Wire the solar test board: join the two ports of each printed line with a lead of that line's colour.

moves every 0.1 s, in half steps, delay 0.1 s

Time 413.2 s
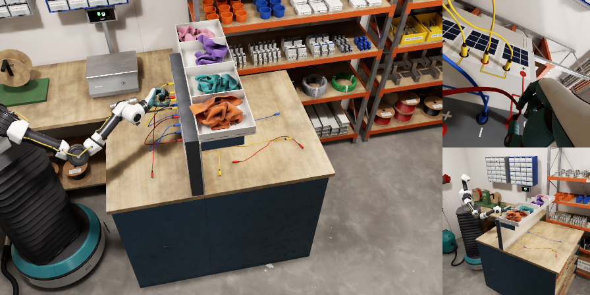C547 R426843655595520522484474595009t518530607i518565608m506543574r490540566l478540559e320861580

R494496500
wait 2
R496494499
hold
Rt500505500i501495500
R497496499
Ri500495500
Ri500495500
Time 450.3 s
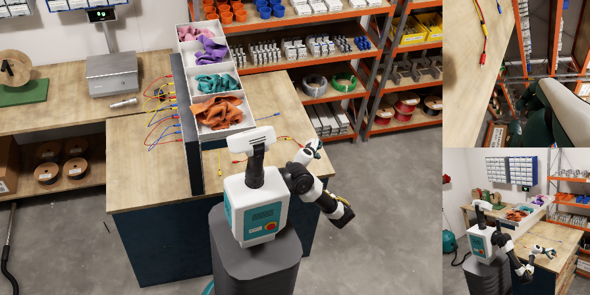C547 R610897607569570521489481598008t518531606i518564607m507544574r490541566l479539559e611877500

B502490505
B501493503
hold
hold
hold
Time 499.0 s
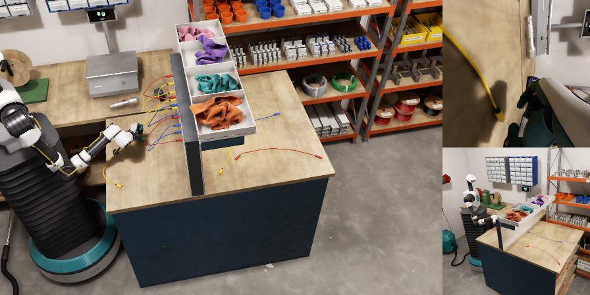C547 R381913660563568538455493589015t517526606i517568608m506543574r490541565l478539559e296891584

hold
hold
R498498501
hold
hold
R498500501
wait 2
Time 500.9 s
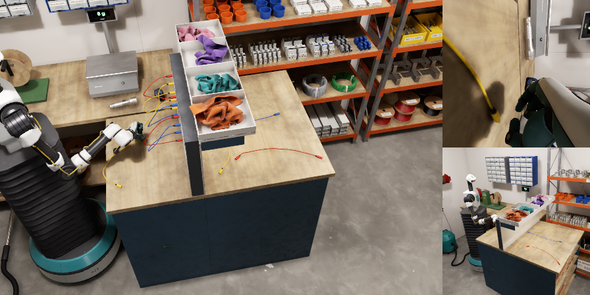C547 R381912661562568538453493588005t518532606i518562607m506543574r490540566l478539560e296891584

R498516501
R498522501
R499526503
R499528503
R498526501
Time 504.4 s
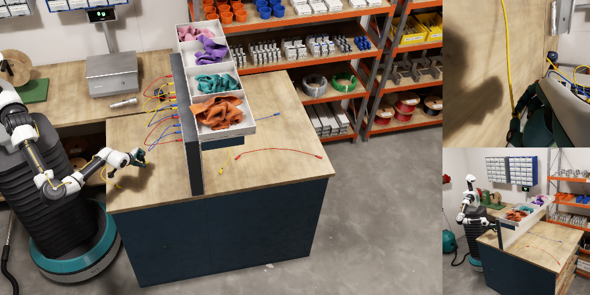C547 R394906601571570511469516594002t518535606i519558609m507545561r490542555l478542550e309854523

R618496461492512495500t503513493i496488491r500501500
R622498479492512495500t504515492i495487491m500500501l500500501
R619498493492512496500t505517490i497484488
R596498506493510498500t506520488i502480484
R565498510495506498500t506522486i505478482
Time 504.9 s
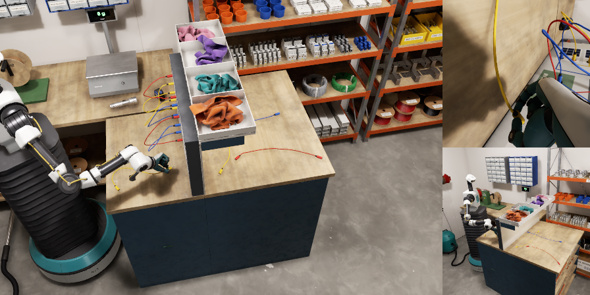C547 R426906591574568498480524595000t515536605i519557609m507545562r490544555l478542551e321865545

R531496508t506524484i506477481
hold
R496496499t504522485i505478482
Rt503519489i504481486m500500499l500500499
Rt503514492i504485490m500501498r499501498l500501498
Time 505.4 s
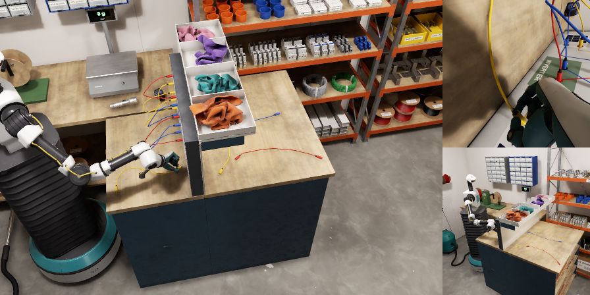C547 R435906592574567495483526595000t517536605i518557608m507545562r490544555l478542551e327866556

Rt502510495i502488493m500500499r499500499l500500499
R500498500499502504500l501500500
R502500499498502511500m500499501r500500501
R504502499497502516500
R504502501496504518500
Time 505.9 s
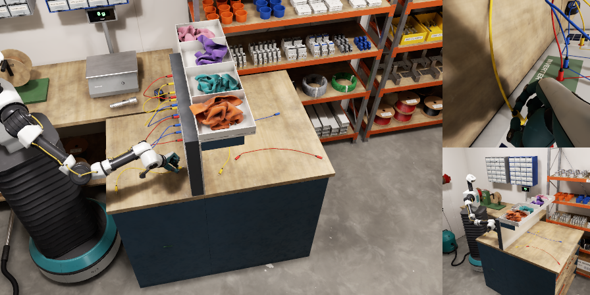C547 R435906591573569494483526595001t517535606i520557608m507545561r489544554l478542550e329866558

R504502499496504518500
R504502499495504517500
R500502500498502511500
hold
hold
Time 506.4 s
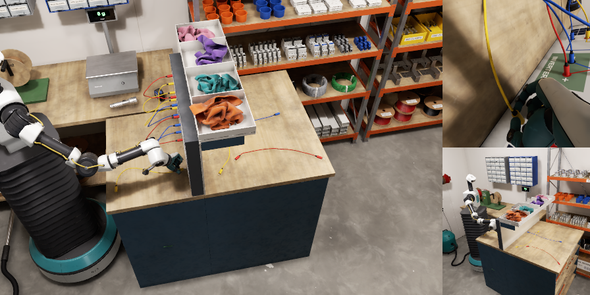C547 R436909591560579490482526595001t517535606i520557608m507545562r490544555l478542550e335862567

hold
hold
hold
R496494499
hold
R496494499
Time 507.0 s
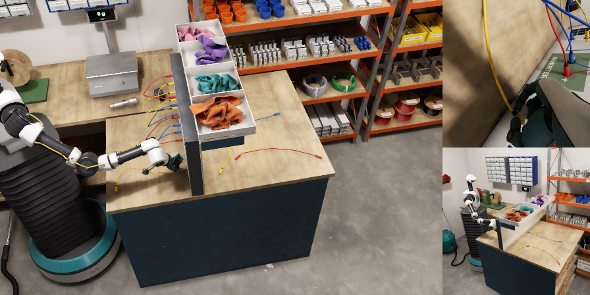C547 R436908591560579490482526595001t517535606i520557608m507545562r490544555l478542550e335862567

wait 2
R499494503499504498500
R501492504501508496500
R501490504502510493500
R499490504502508493500t503511495i501488492m500500501r500499500l500500501
R501492502501506496500
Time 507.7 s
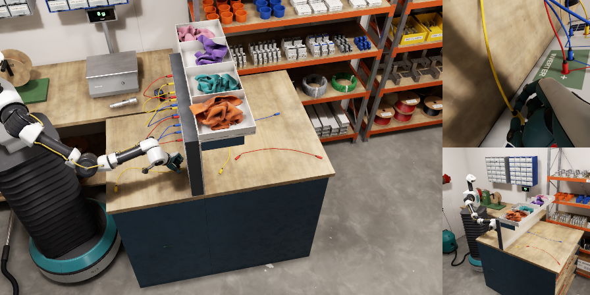C547 R437908591561578488486526596001t517535606i520557608m507545562r490544555l478542550e334863566

R503496501499502498500
R505496502
R508496504
hold
Rt501513494i503488492
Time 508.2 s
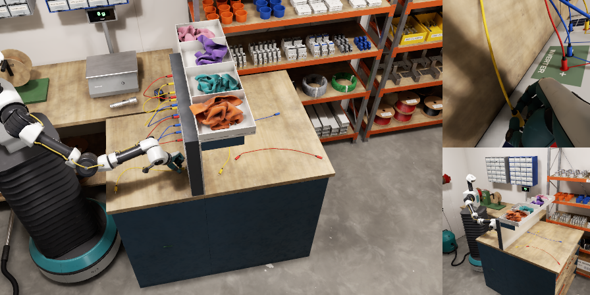C547 R438908592562577486489526596001t520535606i518557608m507545563r490543556l477542551e334863567

Rt500516492i503485490
Rt501518490i504483488
R501494502t501520488i505481486
Rt501524485i505478483
R494494500t502525484i506477482
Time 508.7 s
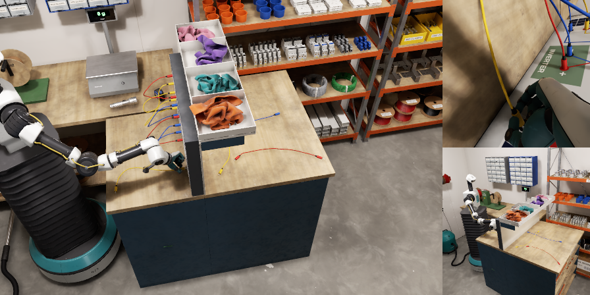C547 R439907592563577486489526596001t520535606i519557608m507545563r490543556l477542551e335863568

R489494498
Rt501522486i505478483
Rt500518489i504481486m500501499r500501499l501500499
Rt499514493i503485490m500501498r500501498l500500499
Rt499510495i502488493r500501499
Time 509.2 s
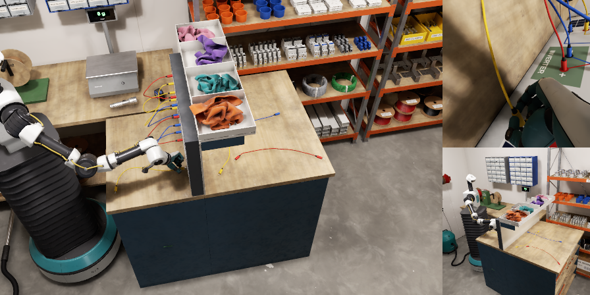C547 R438907591563577486489526596000t520536606i519557608m507545562r490543555l478542551e334863566

Ri502488492m500499500
Rr500500501l501500501
hold
hold
hold
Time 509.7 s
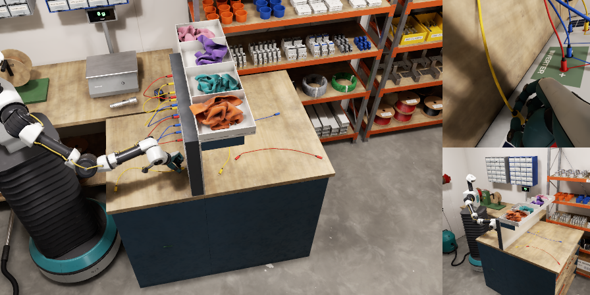C547 R438907591563577486489526596001t517535606i520557608m507545562r490544555l478542550e334863566

R495494498499502504500
R494492496498504507500
R497492497500504506500
R500494500
R503496501500500500500
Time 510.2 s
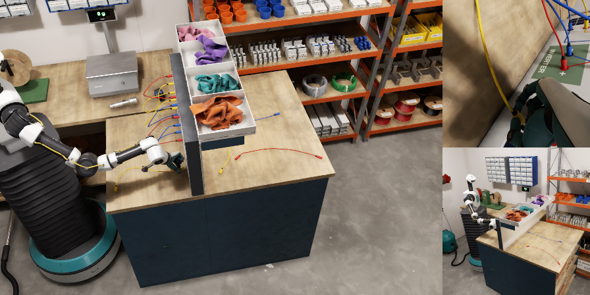C547 R437907591560579485490526596001t517535606i520557608m507545562r490544555l478542551e335862567

R503496503
hold
hold
hold
R497496499
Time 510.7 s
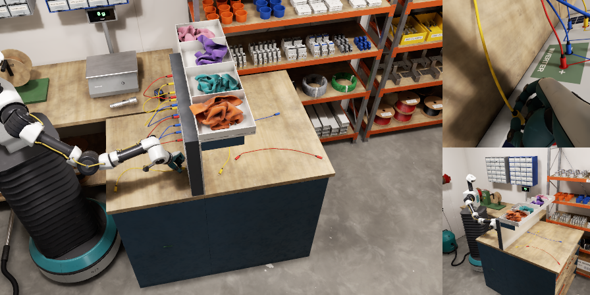C547 R438907591559579485490526596001t517535606i520557608m507545562r490544555l478542551e336862568

R500496500499502498500
R501494502499504498500
R501494502501506497500t503512494i501487491m500500501
R503494501t504515492i502484489
R504494501t504517491i502482487
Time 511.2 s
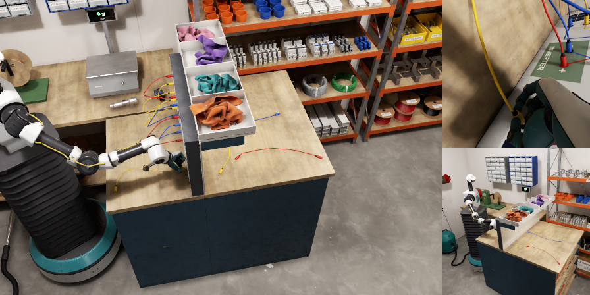C547 R439907591560578483493526596000t517535605i520557608m507545562r490544555l478542551e335862569

R507492502t505520489i504480485
Rt504522487i505478483
Rt504524485i505477480
hold
hold
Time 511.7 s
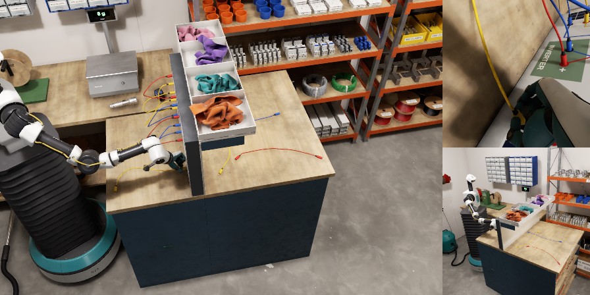C547 R439908592560579483493526596000t518536605i519557608m507545562r490544555l478542551e336862570

hold
hold
hold
hold
hold
hold
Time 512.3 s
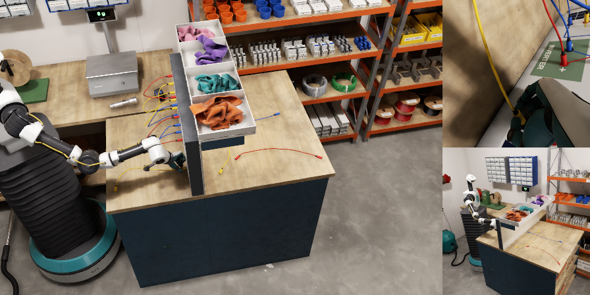C547 R440907592560578483493526596000t517536605i519557608m507545562r490544555l478542550e336862570

R502490499500500500500
R502490499498498501500
R504488499499498503500
R506490500501498502500
R508490499
R509490501
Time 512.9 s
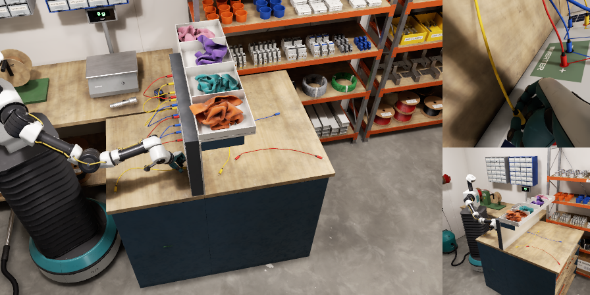C547 R440907592560579485490526596000t517536605i519557608m507545562r490544555l478542550e337860571

R511490500
hold
hold
hold
R510494503500504500500
R510498505
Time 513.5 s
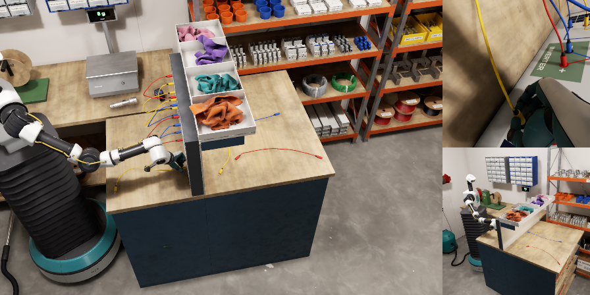C547 R440907592560578485490526596000t517536605i519557608m507545562r490544555l479542550e337860571

R512498504500502500500t504523484i505476482
R514498503
R516496503
R517496505
hold
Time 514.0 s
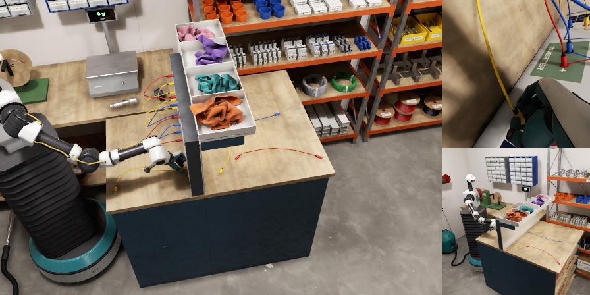C547 R440908592562577486490525596000t518536605i519557608m507545562r490544555l479542550e337860572

hold
hold
hold
R518496504498502505500
R518494504498500505500
R520496503
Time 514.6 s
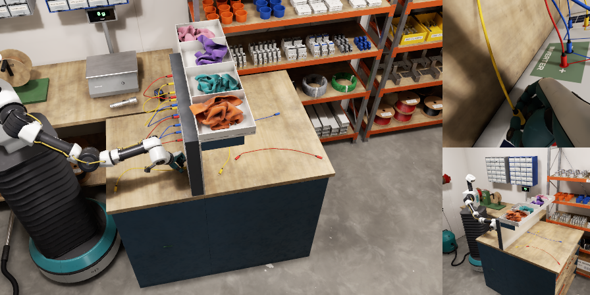C547 R441908592562577486490526596000t519537605i519557608m507545562r490544555l479542549e338859572

R523496504
R525496504
R525496506
hold
hold
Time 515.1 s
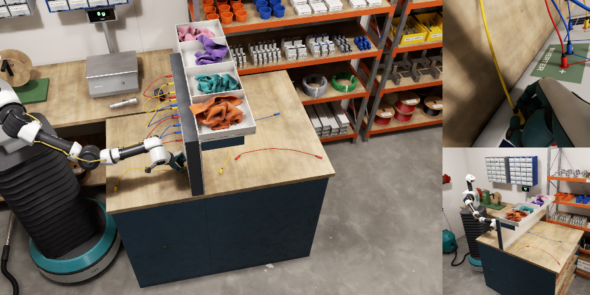C547 R441908592562577487488526596000t519537604i519557608m507545562r490544555l479542549e339858573

R527494503498502507500
R529494504498500507500
R531494504
R532494505
hold
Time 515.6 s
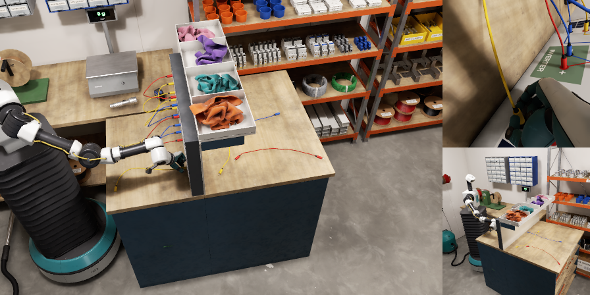C547 R441907592563577489485526595000t521537604i519557608m507545562r490544555l479542548e341856575

hold
R510504503500500500500
hold
hold
Rt501521489i504480485
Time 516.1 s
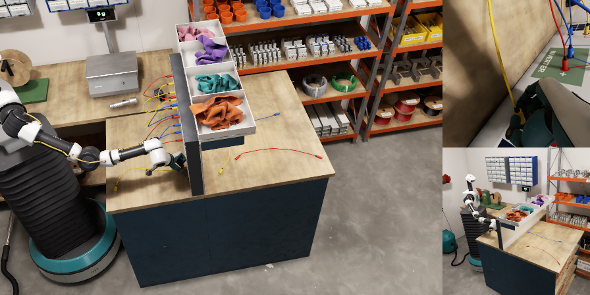C547 R441908592566575491484526595000t520538603i519557607m507545562r490544556l479542550e339858572

Rt501522486i504481485
hold
R499498504500500500500t502523484i505479483
Ri505479482
Rt502523483i505478482
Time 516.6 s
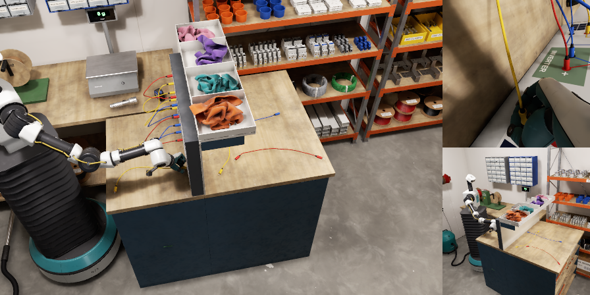C547 R442909592566574491483526595000t520541604i520551607m507545562r490544556l479542550e337860570

Rt503524482i506477481
hold
R496496501500500500500i506478481
Rt501519487i504483486m500500501r500499500l500499502
Rt501518487i504484486r500499501
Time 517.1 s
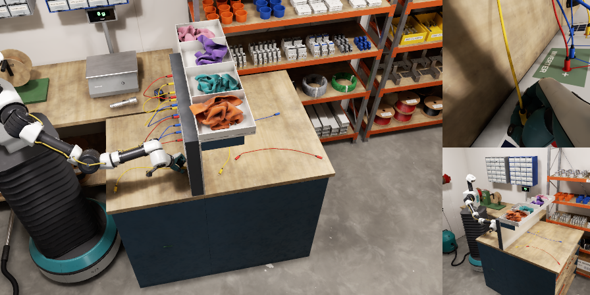C547 R441909592567574492483525595000t520542606i519550608m507545562r490544556l478542550e337860569

Rt501517486m500500502
R496496501500500500500t502518484i505483484
Rt503522480i506481480m500500501
Rt503521480
Rm500500499r500500499
Rt503520481i506482481l500501500
Rt501514486i504488487m500500501r500500501l500500501
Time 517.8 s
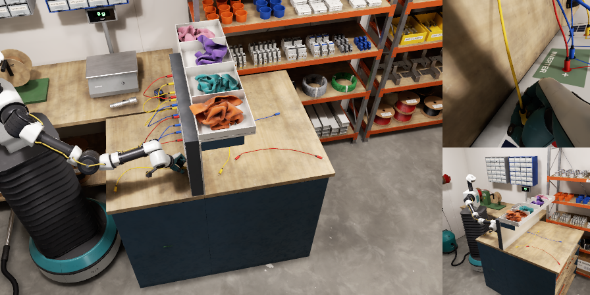C547 R441909592567574492483525595000t520542605i519551607m507545564r490543557l478541551e336861569

Rt499499496i501503497m500500502r500498504l501499504
Rt498485501i499517502m500497508r500498508l501498507
Rt498482503i498519504m500499510r500499504l500499505
Rt498484504m500500509r500500502l500499503
Rt499494502i499504501m499501507r500500502l499499503
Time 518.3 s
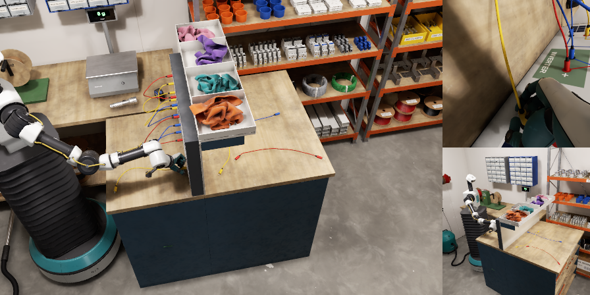C547 R441909591567574492483525595008t518530604i519564608m507542569r490541563l479540556e336861568

Rt500501499i500499499l500500504
Rt500503499i500497499m499501505l500500504
Rt500503499m500501504r500500502l500500504
Ri500498500
Rt500502500
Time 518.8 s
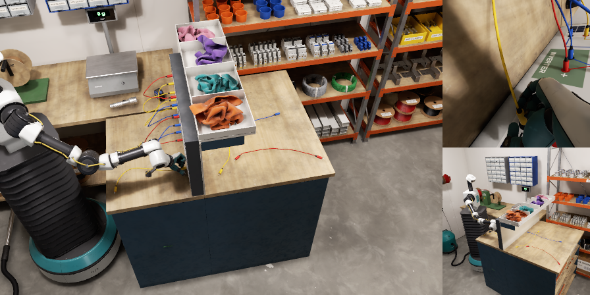C547 R441909592567574492483525595013t518527605i518567608m506543575r490541566l479539561e336861568

Rm500501502
Rt500501501
R494498502t500502501i500496500m500500499l500501498
R483494506t500503501
R477492508i500496500
R483490506t500503500i500496500m500500499l500500499
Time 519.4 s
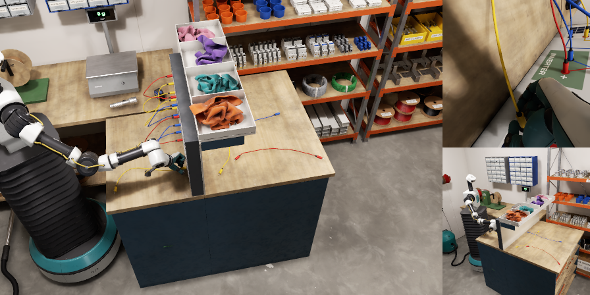C547 R439909592567574492483525595008t518530606i518563608m506543575r490541567l479539560e335862567

R491492503t500498500i501496500
Ri501496500
Ri501496500
Ri500496500
R497494499i500496500
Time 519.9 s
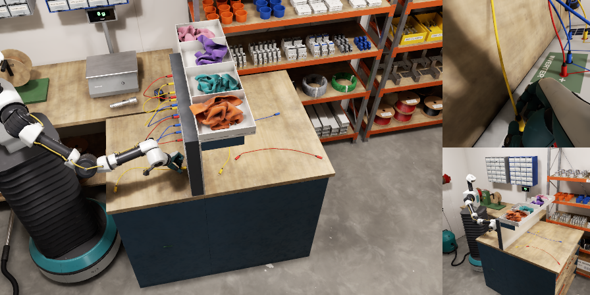C547 R438908593567574492483525595007t518529607i519558609m506543574r490541567l479539560e334863566

R499490496i500496500
R502486495t500502500i500499499
R508488499t500506498i500497497m500500498r500500498l500500498
R511490502t501510496i502493494m500500497r500500497
R515492505t500506497i501494496m500500497l501500497
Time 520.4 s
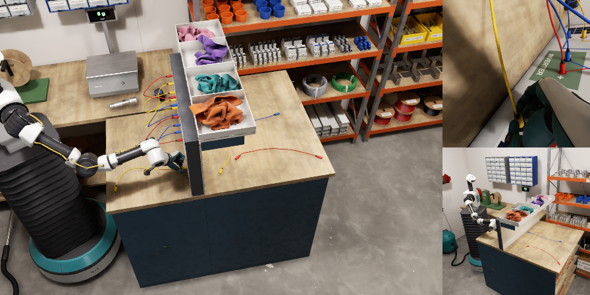C547 R440907592567574492483525595002t518532606i519555607m506543573r490541565l479539559e335862566

R517490506t500505498i501493497m500500497r500500497
R520490508t499505498i501492496m500500497r500500497l501500497
R524488508t498506497i502490495m500500497
R529486509t499508496i502489494m500500497r499500497l500500498
R531486510m500500497r499500497l500500498
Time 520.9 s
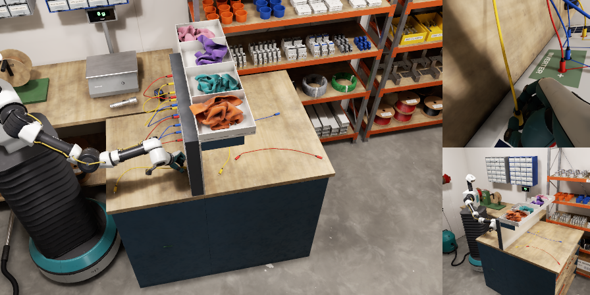C547 R441907593567574492482526595000t521534605i521554606m506544568r491540561l480539555e338859570

Rm500500497l499500498
Rm500500497r500501497l499501498
R528486507
Rm500501498
Rr499501499l499501499
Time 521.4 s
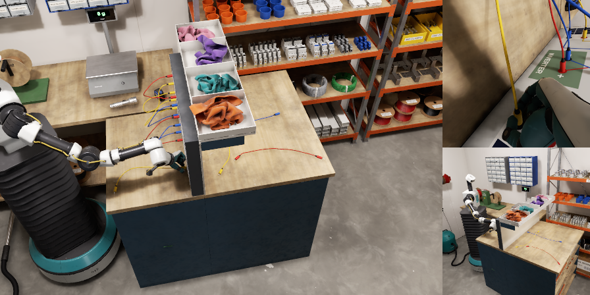C547 R442907593568573494481526595000t524534605i519554607m506544564r491541557l479540551e339858572

R524488506t497505498i501493496r500501500l500501500
R517492505t499501500i500499500m500499501r500500501l500500501
R510494505501506497500t500498500i500502500r500500501l500499501
R505494502504500482500t500496501i500504500
R498496501507494468500t499493501i499509500m500500502r500500501l500499502
R489494500508492463500t496493501i499508500m500500505r499500503l499499504
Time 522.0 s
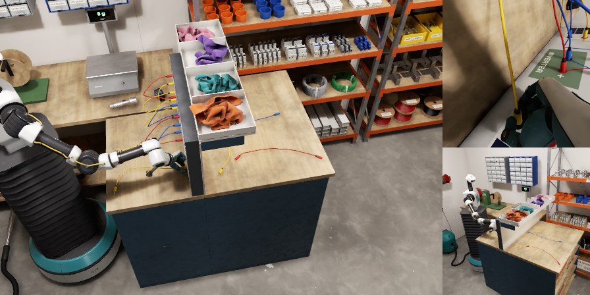C547 R443907593573568495482526595003t524532605i519556607m506543564r491541557l479540551e335862567

R480494499507490461500t494497500m500500506r499499503
R478494499508490459500t495502500m500500506l500499505
R480498497508488457500i500501501m500500505r500499505
R484500497508488457500m500500504l501500504
R489498498505490462500r500501503l500500502
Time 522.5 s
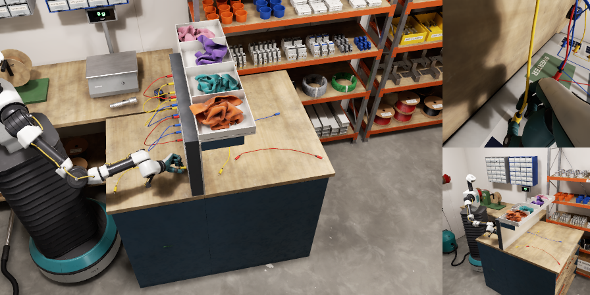C547 R441906593591541505483526595011t519528606i518564607m506543571r490540561l479539556e323868552

R493498498r500500502
R496496499502498493500
Rr500500501
hold
hold
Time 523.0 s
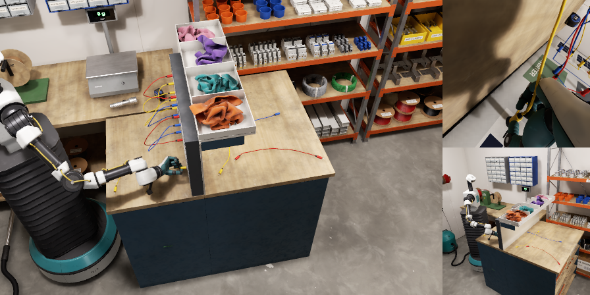C547 R440905593597520511484526595010t518529606i518565608m506543574r490540566l478539559e321868548

hold
hold
R497496503
R498496505
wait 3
R487492498t499505500i500495500
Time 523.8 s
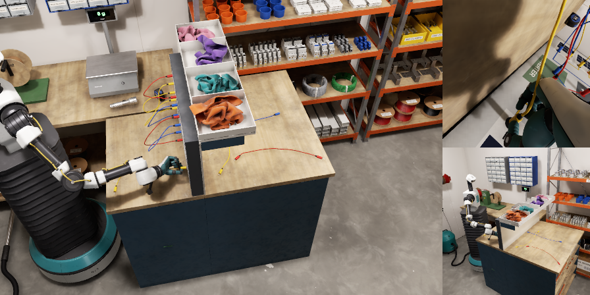C547 R440905593597520511483526595010t518529606i518565608m506543574r490540566l478539559e321868548

R478490497
Ri501495500
R492494501t500502500i501494500
hold
Rt500501500i500494500
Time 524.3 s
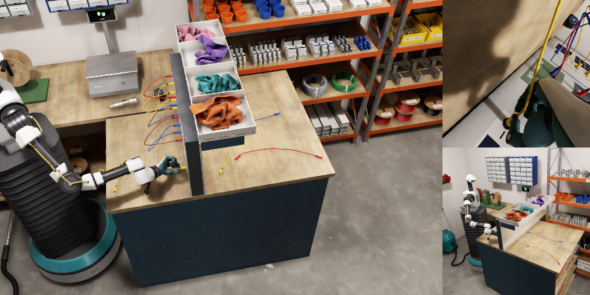C547 R437905592597520511483526595002t517534606i519559608m506543574r490540566l478539559e319868545

Rt500502500i500494499
Rt500503500i500499499
R500496500t500501500i500500499
R502498499t501503498i501494497m500500499r500500499
R507498502t501507495i502489494m500500497r500500497l501501498
